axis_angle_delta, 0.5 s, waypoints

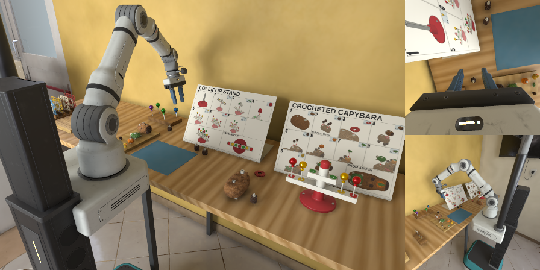R 646 94 195, -5 -23 -97, -99 17 1, 42. Base. Camera -457 -675 631, 79 45 -43, 49 -87 -1

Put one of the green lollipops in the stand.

position: 9.1 17.0 -5.5; rotation: -0.39 -0.01 0.92 6.7
base: 0.0 0.0 0.0
